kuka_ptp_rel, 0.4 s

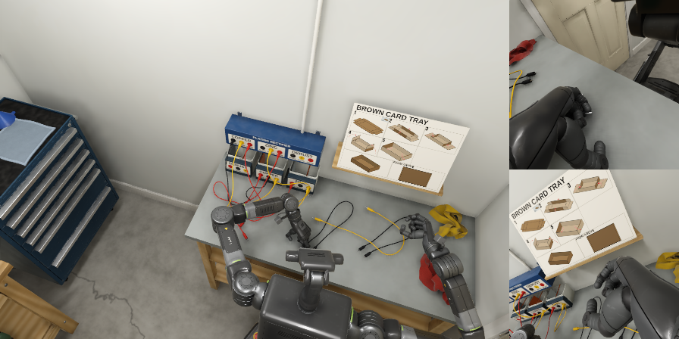R joints 147 89 -97 124 -77 55 -93, 425 -263 370, 31 85 -42, 94 -35 -1, 9, tips 17 29 106, 18 64 108, 6 43 74, -10 40 66, -22 39 59. L joints 87 40 -86 96 120 -79 -54, 393 101 3, -26 10 -96, 37 93 0, 34, tips 15 -13 109, 15 -80 110, 6 -44 74, -10 -40 66, -22 -39 60. Torso joints 197. Base. Camera -366 38 1602, 56 19 -81, 31 -95 -1

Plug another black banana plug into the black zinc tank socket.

L: PTP_REL {A1 0.65, A2 -0.13, A3 0.49, A4 0.46, A5 0.40, A6 -0.41, A7 0.99}
L: GRIP(25.4)
L: SET_thumb({thumb_x 2.4, thumb_y -10.9, thumb_z -3.4})
